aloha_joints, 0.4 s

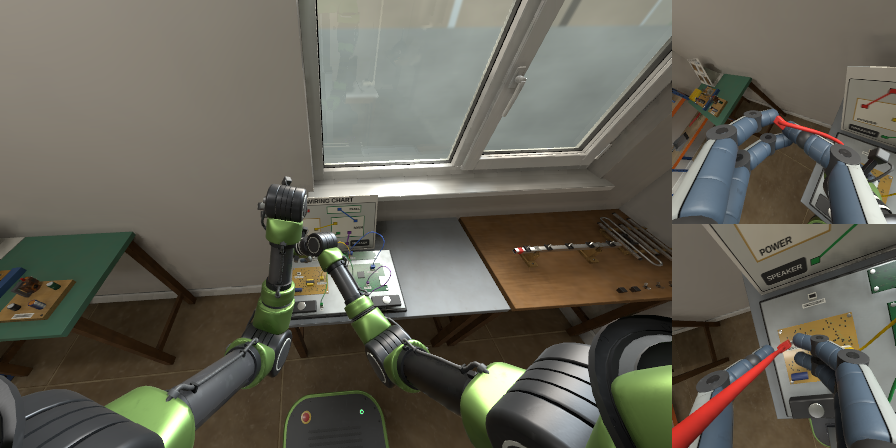R joints -27 20 85 34 -61 116, 619 107 922, 35 15 -93, -15 -97 -21, 20, tips 0 -19 145, 12 18 147, -12 18 147. L joints -22 25 122 -15 -108 99, 608 161 1188, 52 65 -56, 39 -76 -52, 0, tips 0 7 142, 12 -15 148, -12 4 141. Torso joints 664. Base. Camera 113 -5 1668, 67 -5 -74, -7 -100 0
[-0.376, 0.437, 2.138, -0.261, -1.893, 1.722, 0.00, 0.000, 0.007, 0.142, 0.012, -0.015, 0.148, -0.012, 0.004, 0.141, -0.469, 0.343, 1.484, 0.596, -1.062, 2.020, 0.16, 0.000, -0.019, 0.145, 0.012, 0.018, 0.147, -0.012, 0.018, 0.147, 0.664, 0.000, 0.000, 0.000]

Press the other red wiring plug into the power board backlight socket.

[-0.377, 0.437, 2.138, -0.261, -1.893, 1.722, 0.00, 0.000, -0.017, 0.128, 0.012, 0.014, 0.134, -0.012, 0.015, 0.134, -0.460, 0.339, 1.484, 0.638, -1.083, 1.947, 0.09, 0.000, -0.015, 0.145, 0.012, 0.013, 0.147, -0.012, 0.013, 0.147, 0.664, 0.000, 0.000, 0.000]
